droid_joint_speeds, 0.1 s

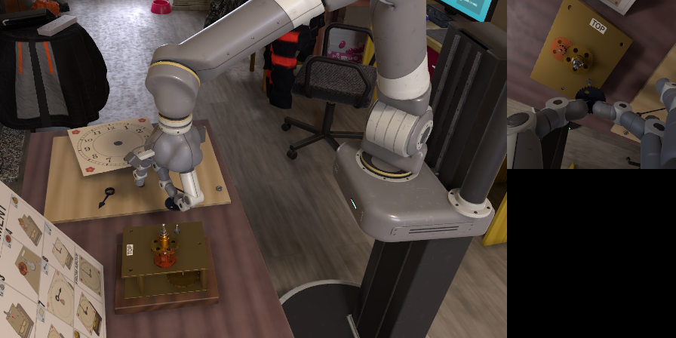R joints -39 20 -35 109 -6 64 42, 552 75 1005, 2 -3 -100, 50 -87 4, 5, tips 0 -17 158, 30 95 176, 0 12 160, -30 95 176. Torso joints 736. Base. Camera 568 834 1640, -18 -79 -59, -98 17 7

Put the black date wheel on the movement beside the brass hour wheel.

[0.13, 0.09, 0.05, -0.05, 0.18, 0.08, -0.09, 1.00, 0.000, 0.000, 0.000, 0.000, 0.000, 0.000, 0.000, 0.000, 0.000, 0.000, 0.000, 0.000, 0.000, 0.000, 0.000, 0.00]
